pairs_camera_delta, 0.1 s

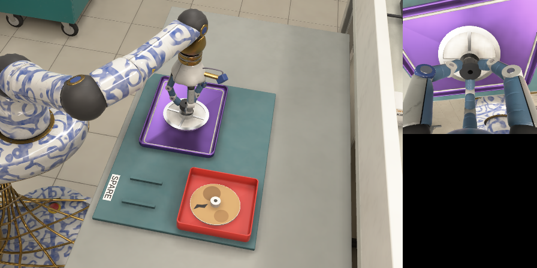R -40 -84 1464, -8 70 71, -75 43 -50, 28, tips 0 -22 145, 19 12 146, -19 11 146. Base. Camera 1057, 6 -69 -72

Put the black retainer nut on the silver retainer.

position x=+0 y=+4 z=+4 rotation rx=+0.1 ry=-1.0 rz=-1.1 grip=-15 thumb thumb_x=+0 thumb_y=+27 thumb_z=-15 index index_x=-35 index_y=-20 index_z=-26 middle middle_x=+35 middle_y=-20 middle_z=-27 | base forward=+0 left=+0 turn_left=+0.0
